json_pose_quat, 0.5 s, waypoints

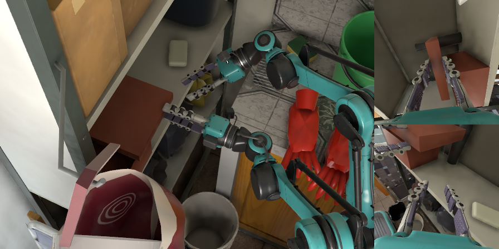R 618 -369 95, 66 58 -48, 65 -76 -4, 45. L 615 -230 157, 100 2 -1, -1 0 -100, 31. Camera 265 425 1393, 21 -45 -87, -90 -43 1
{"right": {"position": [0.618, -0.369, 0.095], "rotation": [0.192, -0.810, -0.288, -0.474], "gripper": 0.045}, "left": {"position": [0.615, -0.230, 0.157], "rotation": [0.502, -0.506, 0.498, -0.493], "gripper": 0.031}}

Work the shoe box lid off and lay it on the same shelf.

{"right": {"position": [0.674, -0.486, 0.085], "rotation": [0.102, -0.910, -0.230, -0.329], "gripper": 0.106}, "left": {"position": [0.603, -0.346, 0.127], "rotation": [0.504, -0.509, 0.494, -0.493], "gripper": 0.025}}
